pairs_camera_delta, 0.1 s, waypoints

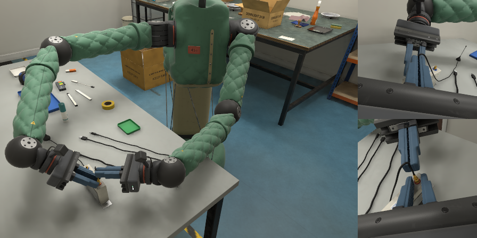R -252 187 768, 80 47 37, 4 57 -82, 15. L -231 157 749, -100 1 3, 2 -57 82, 2. Camera 689, 2 -82 -57

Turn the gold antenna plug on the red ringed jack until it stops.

R: position x=-1 y=+1 z=-1 rotation rx=+0.5 ry=-18.2 rz=-13.0 grip=-15 | L: position x=-1 y=+0 z=+0 rotation rx=-0.4 ry=-0.4 rz=+0.3 grip=+2
